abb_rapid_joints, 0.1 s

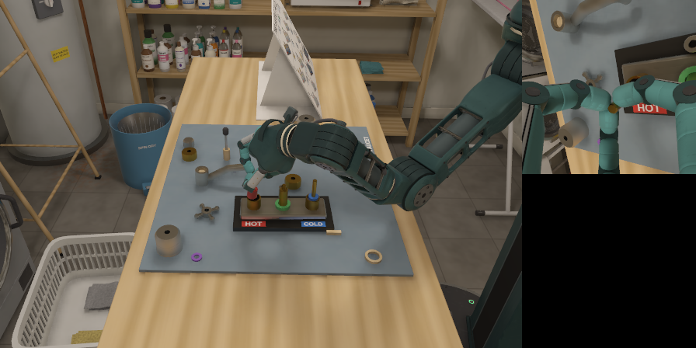R joints -46 52 83 -68 -92 -134, 593 271 111, 50 -25 -83, -71 44 -55, 4, tips 0 -7 135, 11 6 137, -9 5 137. Torso joints 553. Base. Camera 390 1001 680, 19 -78 -60, -97 -25 1
MoveAbsJ [-45.9,51.9,82.7,-68.5,-91.7,-133.9], vmax, fine, tool0;
g_MoveTo 4.1;
Set_thumb [0.0,-7.3,135.3];
Set_index [11.1,6.4,137.1];
Set_middle [-9.4,5.4,136.9];
Set_torso [553.4];
Set_base [0.0,0.0,0.0];

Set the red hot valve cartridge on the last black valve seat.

MoveAbsJ [-45.9,51.3,82.6,-68.7,-91.2,-133.1], vmax, fine, tool0;
g_MoveTo 0.0;
Set_thumb [0.0,-5.4,133.5];
Set_index [1.2,3.4,131.1];
Set_middle [-0.3,3.4,131.9];
